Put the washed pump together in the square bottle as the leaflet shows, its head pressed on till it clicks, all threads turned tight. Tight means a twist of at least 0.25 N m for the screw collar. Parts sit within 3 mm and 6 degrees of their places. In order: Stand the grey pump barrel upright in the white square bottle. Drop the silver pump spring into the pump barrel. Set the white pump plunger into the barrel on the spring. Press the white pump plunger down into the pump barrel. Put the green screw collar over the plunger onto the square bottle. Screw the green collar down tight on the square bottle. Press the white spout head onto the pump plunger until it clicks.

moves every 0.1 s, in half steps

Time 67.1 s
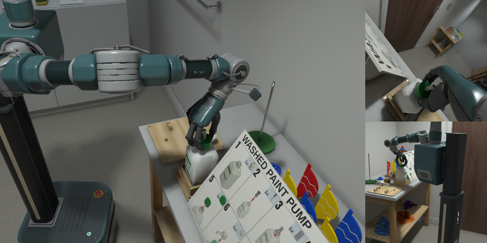C539 R519658423500600499424500435039t515519624i523573625m506573625r490543556l478542551e465594410

hold
R497502505t502520496i499491499m500490498
R497500505t500505500i500498500m500498500
Rt500499500i500501500m500501500
R497502503502492499500t500499500i500501500
R497502503502454499500t500499500i500502500m500502500
R497500503502412499500t500498500i500502500m500502500e478466473
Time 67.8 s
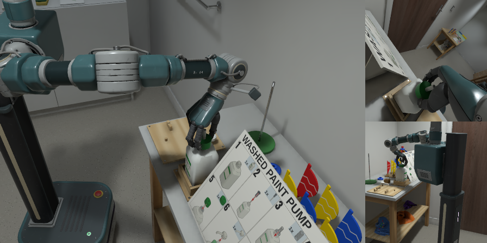C539 R520658423501600500433500426044t515516625i524575626m506575626r490543556l478542551e464593409

R495498505501392502500t500494500i500507500m500507500r500499502l500499501
R497496503498388501500i500507500m500507500r500500504l501498505
R499498502500388500500r500498506l500499503e458474441
R498500501501388502500t500499500r500499503l501499505
R497498503500388500500i500501500m501501500r500498504l500499504e445510415
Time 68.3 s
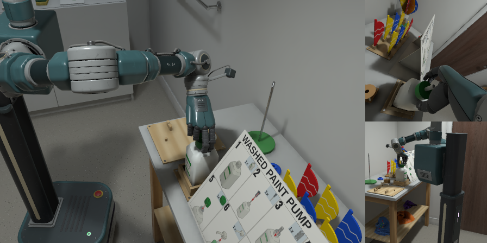C539 R519658423500600500528500404057t515510625i524582626m506583626r490541561l478540555e453584395

R497498503500388500500r500498503
R499498502500388500500r500499503l500499502
R499498502500388500500r500500502e430526421
R499498502502394499500l501500501
R498498501502400499500
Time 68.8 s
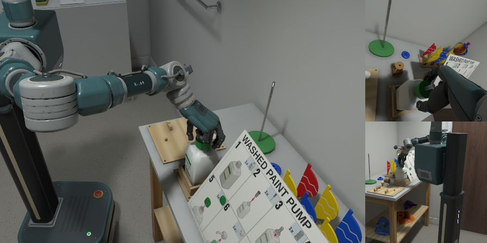C539 R519658423500600499596500473057t515510625i524582626m507583626r490540565l479539559e436591374

R498500501502408499500e457524464
R500498500502418499500
R501498502502424499500
R500498500500426500500e496542486
R500500500500426500500e506558490
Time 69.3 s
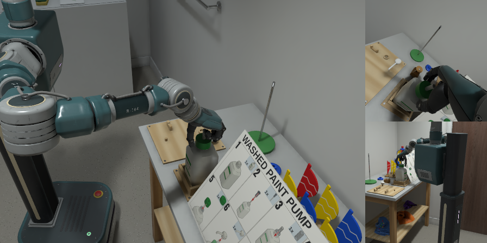C539 R519658423500600500588500547057t515510625i524583626m507583626r490540566l479539559e430598367

R498500501500424500500e516564498
R498500501500416500500e530558511
R497498503500404500500
R497498503500396500500
R499498504500390500500
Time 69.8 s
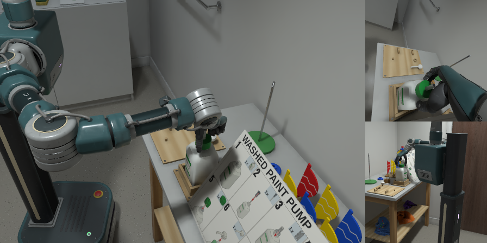C539 R519658423500600499527501596057t515510625i524583626m507583626r490540566l479539559e440610372

R499498502500386500500e582506578
R499498502500386500500
R497496503500412500500
R497498503498454501500
hold
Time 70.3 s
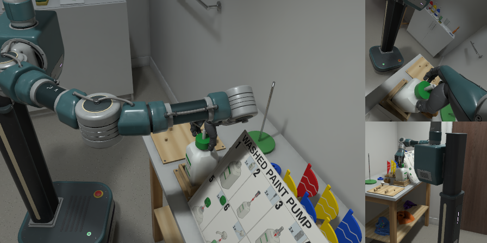C539 R520658423500600501449499586057t515510625i524583626m507583626r490540566l479539559e456612389

hold
hold
hold
Rt500502500i500497500m500497500
Rt500505500i500495500m500495500
